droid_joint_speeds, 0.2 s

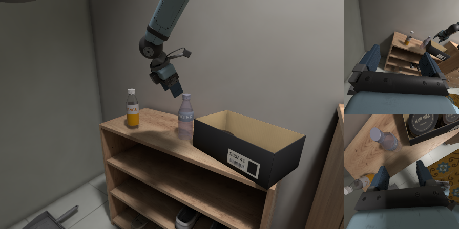R joints -31 124 -9 116 64 -52 -40, 453 -624 251, 15 -49 -86, -99 -11 -11, 66. L joints 49 45 -67 119 21 -14 -128, 560 65 345, 54 -84 -7, -82 -54 18, 94. Torso joints 312. Camera -219 -356 408, 88 -35 -34, -37 -93 1

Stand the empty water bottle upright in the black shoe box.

[-0.07, 0.09, -0.05, -0.15, -0.22, 0.22, -0.50, 0.30, 0.00, 0.00, 0.00, 0.00, 0.00, 0.00, 0.00, 0.00, 0.000]
